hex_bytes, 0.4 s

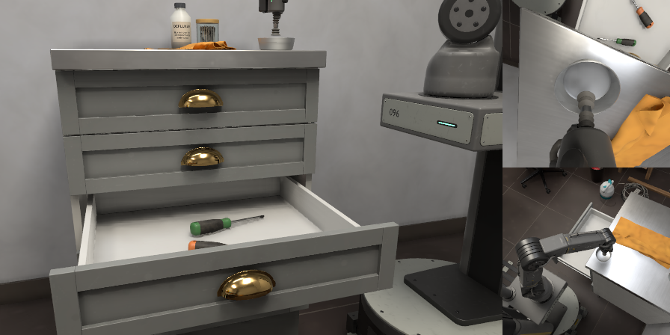R 59 -38 1059, -1 100 0, -60 0 -80, 0. Camera 409, 0 27 96, 100 0 0

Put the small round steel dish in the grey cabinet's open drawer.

80580487C800800800FFF
